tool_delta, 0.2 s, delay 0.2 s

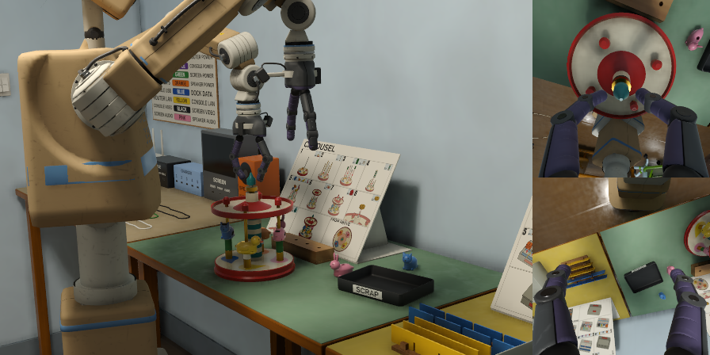R 61 196 1440, 0 100 0, -25 0 97, 126, tips 0 -74 146, 0 74 147. L -49 334 1817, 0 100 1, 82 1 -57, 36, tips 0 27 146, 0 -26 147. Base. Camera 1356, -1 18 98, 100 3 0

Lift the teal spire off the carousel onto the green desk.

R500500500500500500500 L500500508500500500498t500497500i500503500 B500500500
